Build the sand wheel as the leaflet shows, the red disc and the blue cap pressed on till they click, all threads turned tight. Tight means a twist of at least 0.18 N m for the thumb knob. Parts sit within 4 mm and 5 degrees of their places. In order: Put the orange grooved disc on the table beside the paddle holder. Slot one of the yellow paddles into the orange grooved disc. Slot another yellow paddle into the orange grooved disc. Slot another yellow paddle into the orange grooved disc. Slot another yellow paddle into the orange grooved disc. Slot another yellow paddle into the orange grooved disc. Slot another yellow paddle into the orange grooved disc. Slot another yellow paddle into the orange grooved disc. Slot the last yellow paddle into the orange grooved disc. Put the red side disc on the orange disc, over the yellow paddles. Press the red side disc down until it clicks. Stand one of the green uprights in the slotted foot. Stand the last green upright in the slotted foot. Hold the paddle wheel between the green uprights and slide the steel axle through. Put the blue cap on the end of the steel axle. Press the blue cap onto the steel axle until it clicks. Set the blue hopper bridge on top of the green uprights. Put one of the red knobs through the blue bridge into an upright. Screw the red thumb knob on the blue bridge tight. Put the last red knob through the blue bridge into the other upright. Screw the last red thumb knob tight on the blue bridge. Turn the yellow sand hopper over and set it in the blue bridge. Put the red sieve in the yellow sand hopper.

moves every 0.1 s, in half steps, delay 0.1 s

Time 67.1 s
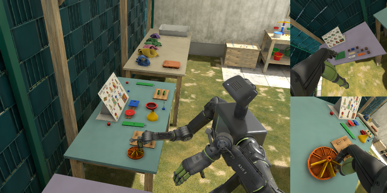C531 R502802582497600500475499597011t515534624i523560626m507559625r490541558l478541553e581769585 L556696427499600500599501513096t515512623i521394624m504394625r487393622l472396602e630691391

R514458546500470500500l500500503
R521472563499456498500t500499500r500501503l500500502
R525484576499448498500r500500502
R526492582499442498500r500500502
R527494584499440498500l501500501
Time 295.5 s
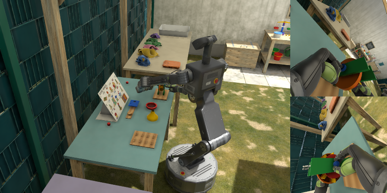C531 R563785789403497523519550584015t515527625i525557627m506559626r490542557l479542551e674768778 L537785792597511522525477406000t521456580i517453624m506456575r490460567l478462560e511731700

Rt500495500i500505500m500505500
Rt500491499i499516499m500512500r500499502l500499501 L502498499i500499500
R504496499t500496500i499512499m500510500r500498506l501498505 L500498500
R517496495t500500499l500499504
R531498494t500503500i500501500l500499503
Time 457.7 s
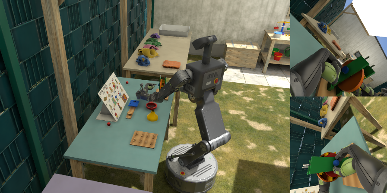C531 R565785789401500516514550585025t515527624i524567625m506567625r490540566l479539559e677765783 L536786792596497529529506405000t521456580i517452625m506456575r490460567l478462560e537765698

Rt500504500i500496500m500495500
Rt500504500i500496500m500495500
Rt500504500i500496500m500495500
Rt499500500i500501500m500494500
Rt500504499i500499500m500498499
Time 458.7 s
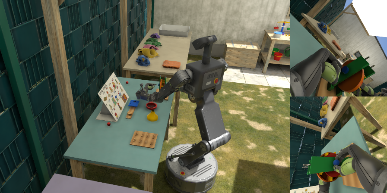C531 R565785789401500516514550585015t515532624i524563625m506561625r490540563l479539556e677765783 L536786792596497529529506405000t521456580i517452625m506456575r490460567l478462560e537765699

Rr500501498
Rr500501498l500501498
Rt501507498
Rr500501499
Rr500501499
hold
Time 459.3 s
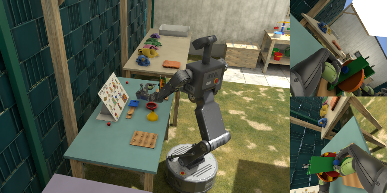C531 R565785789401500516514550585014t515532624i524562625m506560626r490541560l478541554e677765783 L536786792596497529529506405000t521456580i517452625m506456575r490460567l478462560e537765699

hold
Rt500507498r500500499
R504498499
R506498498t501508498m500496498l500500499
R506498498
R506498498i499496499
Rr500501499
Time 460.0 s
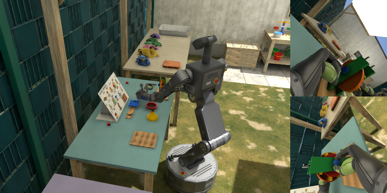C531 R566785789401500516514550585014t516532624i524562625m506560625r490542558l478541553e678765783 L536786792596497529529506405000t521456580i517452625m506456575r490460567l478462560e537765699

hold
hold
hold
hold
hold
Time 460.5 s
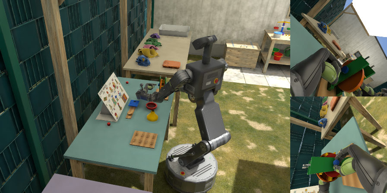C531 R566785789401500516514550585014t516532624i524562625m506560625r490543558l478541553e678765783 L536786792596497529529506405000t521456580i517452625m506456575r490460567l478462560e537765699

hold
R504498499
R508498498e502494508
R515498496
R524496496
R531498494
R535498493
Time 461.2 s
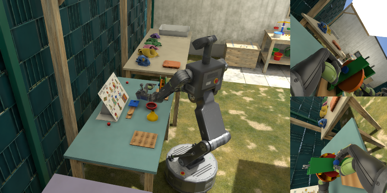C531 R569785788401500516514550585014t516532624i524562625m506560625r490543558l478541553e681764784 L536786792596497529529506405000t521456580i517452625m506456575r490460567l478462560e537765698

R531498494
R520498497
R504498499
R489498499
R478498502
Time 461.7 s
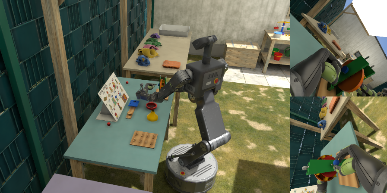C531 R575785787401500516514550585014t516532624i524562625m506560625r490543558l478541553e686763783 L536786792596497529529506405000t521456580i517452625m506456575r490460567l478462560e537765698

R472498503
R476498502
R482498503
hold
hold
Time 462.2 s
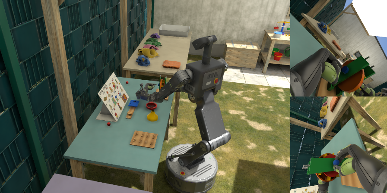C531 R569785788401500516514550585014t516532624i524562625m506560625r490543558l478541553e680764783 L536786792596497529529506405000t521456580i517452625m506456575r490460567l478462560e537765698

R501498498
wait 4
R500500500
R498500499
R498498499t499508498l501501499
R498498499
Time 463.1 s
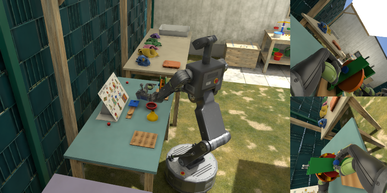C531 R568785788401500516514550585014t516532624i524562625m506560625r490543558l478541553e680764783 L536786792596497529529506405000t521456580i517452625m506456575r490460567l478462560e537765698

R496498501
R496498499
R496498499
R496498499
R496498501
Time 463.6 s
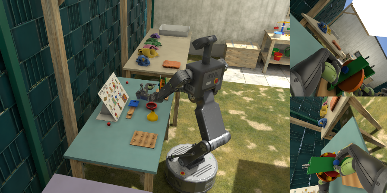C531 R567785788401500516514550585014t515532624i524562625m506560625r490543557l479541552e679764783 L536786792596497529529506405000t521456580i517452625m506456575r490460567l478462560e537765698

R496498501
R496498499
hold
Rt501508498
R500498500
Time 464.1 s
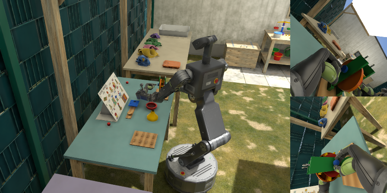C531 R565785789401500516514550585014t515532624i524562625m506560625r490543557l479541552e677765783 L536786792596497529529506405000t521456580i517452625m506456575r490460567l478462560e537765698

hold
hold
hold
hold
hold
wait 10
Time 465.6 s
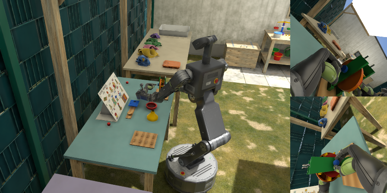C531 R565785789401500516514550585014t515532624i524562625m506560625r490543557l479541552e677765783 L536786792596497529529506405000t521456580i517452625m506456575r490460567l478462560e537765698

hold
hold
Rt502508498
hold
hold
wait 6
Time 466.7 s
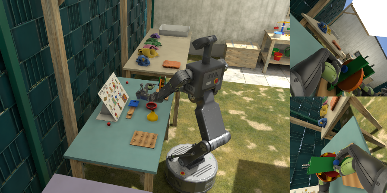C531 R565785789401500516514550585014t516532624i524562625m506560625r490543557l479541552e677765783 L536786792596497529529506405000t521456580i517452625m506456575r490460567l478462560e537765698

hold
hold
hold
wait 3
Rt499508498
hold
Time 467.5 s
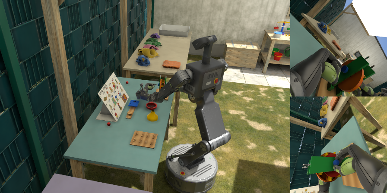C531 R565785789401500516514550585014t516532624i524562625m506560625r490543557l479541552e677765783 L536786792596497529529506405000t521456580i517452625m506456575r490460567l478462560e537765698

hold
hold
hold
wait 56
L506496498
L512498499
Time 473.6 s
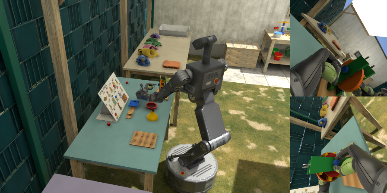C531 R565785789401500516514550585014t515532624i524562625m506560625r490543557l479541552e677765783 L536786792596497529529506405000t521456580i517452625m506456575r490460567l478462560e537765698

L516498498
L518496497500498500500
L514498496
L510498497
L508498498
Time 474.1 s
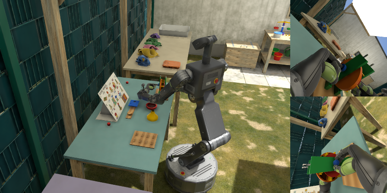C531 R565785789401500516514550585014t515532624i524562625m506560625r490543557l479541552e677765783 L539786792595497530530506405000t521456580i517452625m506456575r490460567l478462560e539768695

L508498498
hold
L504498499
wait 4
Li500501500
hold
hold
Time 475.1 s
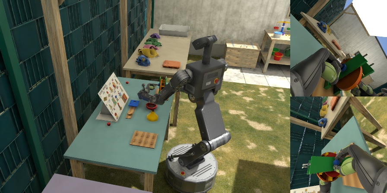C531 R565785789401500516514550585014t515532624i524562625m506560625r490543557l479541552e677765783 L540786792595497530530506405000t521456580i517452625m506456575r490460567l478462560e540768695

hold
hold
Li500499500
hold
Rt501508498m499497499
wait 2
Li499497501
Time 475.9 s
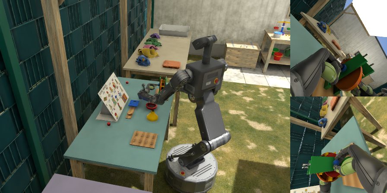C531 R565785789401500516514550585014t516532624i524562625m506560625r490543557l479541552e677765783 L540786792595497530530506405000t521456580i518454624m506456575r490460567l478462560e540768695

hold
Li499497501
Li499497501
hold
hold
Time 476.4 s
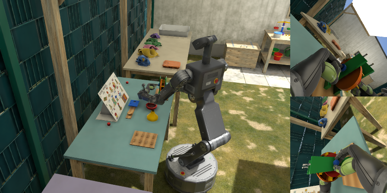C531 R565785789401500516514550585014t516532624i524562625m506560625r490543557l479541552e677765783 L540786792595497530530506405000t521456580i517452625m506456575r490460567l478462560e540768695

hold
Rt500508498m501498500
Li500501500
hold
hold
hold
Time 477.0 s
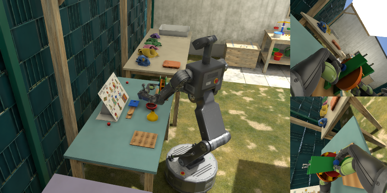C531 R565785789401500516514550585014t516532624i524562625m507560626r490543557l479541552e677765783 L540786792595497530530506405000t521456580i517451625m506456575r490460567l478462560e540768695

Li500501500
hold
hold
Li500501500
hold
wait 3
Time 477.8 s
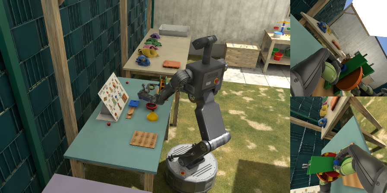C531 R565785789401500516514550585014t516532624i524562625m507560626r490543557l479541552e677765783 L540786792595497530530506405000t521456580i517452625m506456575r490460567l478462560e540768695

hold
hold
hold
hold
hold
Rt499508498m499497498
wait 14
Li500501499
hold
